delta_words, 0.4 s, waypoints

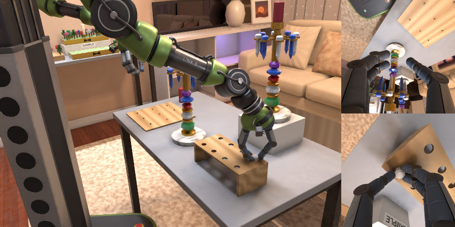R 221 451 720, 1 100 0, -99 1 13, 12, tips 0 -14 145, 12 15 147, -12 15 147. L -152 269 1127, 31 94 -14, 43 0 90, 31, tips 0 25 145, 12 -24 147, -12 -24 147. Base. Camera 538, -3 39 92, 100 7 0

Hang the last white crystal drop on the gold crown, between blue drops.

R right 1 up 36 close 12t500509496i500492497m500492497 L right 0 close 1t500500500i500500500m500500500 B501501500
